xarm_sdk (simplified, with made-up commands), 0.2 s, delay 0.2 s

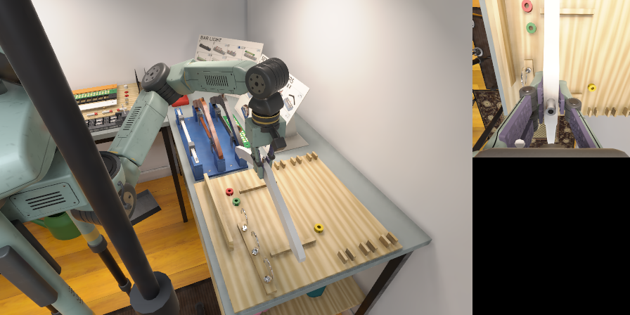R 625 -55 217, 1 0 -100, 100 -4 1, 15. Base. Camera 376 -520 681, 27 73 -63, 93 -37 -3
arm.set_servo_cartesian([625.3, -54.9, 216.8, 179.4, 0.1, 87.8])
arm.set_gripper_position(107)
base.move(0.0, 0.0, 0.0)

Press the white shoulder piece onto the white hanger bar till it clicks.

arm.set_servo_cartesian([544.7, -5.6, 237.1, 180.1, 0.1, 87.8])
arm.set_gripper_position(0)
base.move(0.0, -0.1, 0.0)
